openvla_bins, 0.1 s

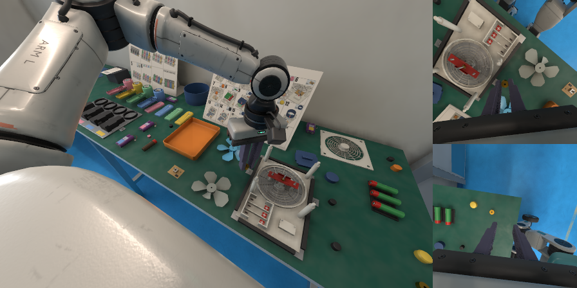R 413 249 190, 0 70 72, -51 62 -60, 40. L 93 63 443, -1 70 72, -97 17 -18, 18. Base. Head 32 46. Camera 446, 0 -70 -72

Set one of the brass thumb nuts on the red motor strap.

128 128 128 128 128 128 80 139 129 127 128 110 110 0 128 128 128 128 128
